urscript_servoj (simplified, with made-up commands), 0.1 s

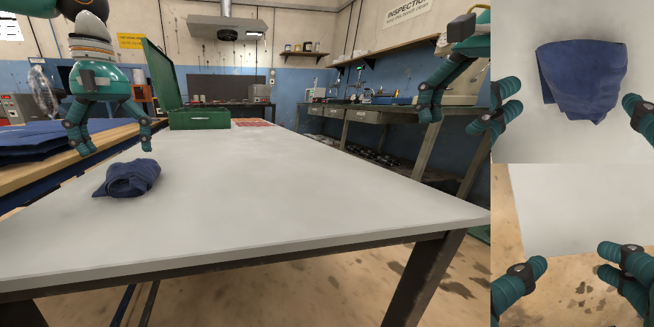R joints 94 98 -57 118 95 -82 35, 480 -339 145, 18 1 -98, 97 18 18, 44, tips 0 -31 146, 12 30 146, -12 30 147. L joints 99 74 -65 101 -89 90 -28, 531 258 87, 1 1 -100, 20 -98 -1, 89, tips 0 54 146, 12 -52 147, -12 -52 147. Torso joints 371. Base. Head 0 20. Camera 187 0 174, 94 0 -34, 0 -100 0
right: servoj([1.6380, 1.7086, -1.0025, 2.0566, 1.6642, -1.4371, 0.6170])
right: rq_move(166)
right: set_thumb([0.000, -0.031, 0.146])
right: set_index([0.012, 0.030, 0.146])
right: set_middle([-0.012, 0.030, 0.147])
left: servoj([1.7233, 1.2894, -1.1266, 1.7691, -1.5506, 1.5745, -0.4868])
left: rq_move(75)
left: set_thumb([0.000, 0.054, 0.146])
left: set_index([0.012, -0.052, 0.147])
left: set_middle([-0.012, -0.052, 0.147])
set_torso([0.371])
set_base([0.000, 0.000, 0.0000])
set_head([0.0004, 0.3483])

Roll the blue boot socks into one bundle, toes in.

left: servoj([1.7061, 1.2974, -1.1283, 1.8088, -1.5867, 1.5384, -0.4489])
left: rq_move(62)
left: set_thumb([0.000, 0.058, 0.146])
left: set_index([0.012, -0.056, 0.147])
left: set_middle([-0.012, -0.056, 0.147])
set_head([0.0021, 0.3492])
